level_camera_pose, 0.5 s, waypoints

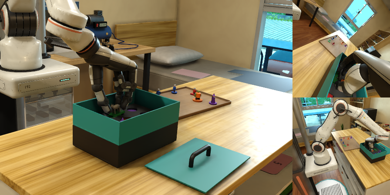R -71 352 1013, 16 99 0, 66 -11 75, 32, tips 21 38 177, 34 93 179, 9 89 178, -14 58 87, -30 57 79. Base. Camera 1314, 2 31 95, 100 -6 0
R482588503516599500566489575032t500500500i500500500m500500500r500500500l500500500 B500500500

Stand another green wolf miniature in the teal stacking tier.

R481589503514599500566491575017t501505499i499495499m500499500l501500501
